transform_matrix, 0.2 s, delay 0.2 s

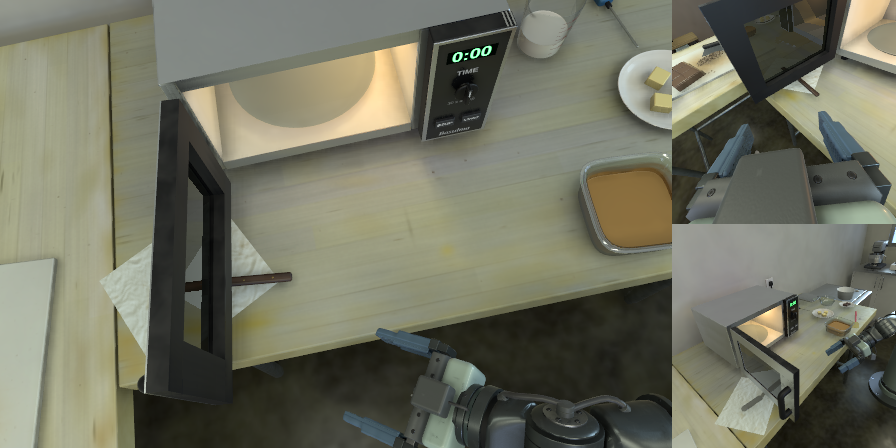R 260 1082 167, 49 73 -48, 83 -56 0, 94. Camera 197 1083 816, 38 1 -92, -19 -98 -9
matrix: 0.267 0.829 0.491 0.260 0.394 -0.559 0.730 1.082 0.879 -0.001 -0.476 0.167; gripper: 0.094

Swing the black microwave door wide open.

done
